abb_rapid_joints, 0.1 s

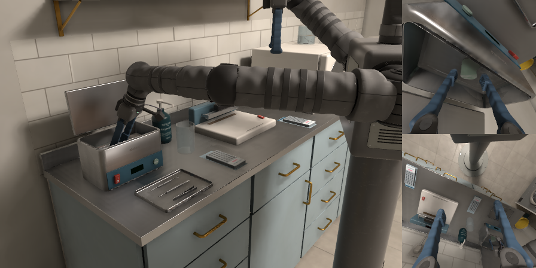R joints 130 32 -82 111 -93 130 -147, 327 -94 1279, 0 0 -100, -12 99 0, 124. L joints 94 9 -103 44 -115 75 -161, 806 115 983, 43 1 -90, -3 100 0, 58. Camera 252 1011 1410, 27 -89 -37, -96 -28 -2
T_ROB_R: MoveAbsJ [130.4,32.4,-81.6,110.9,-92.9,129.5,-147.4], vmax, fine, tool0;
T_ROB_R: g_MoveTo 124.0;
T_ROB_L: MoveAbsJ [94.1,9.2,-103.3,43.9,-115.1,75.4,-161.4], vmax, fine, tool0;
T_ROB_L: g_MoveTo 58.2;

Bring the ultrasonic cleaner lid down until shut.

T_ROB_L: MoveAbsJ [97.9,7.3,-103.2,40.4,-113.1,79.8,-165.9], vmax, fine, tool0;
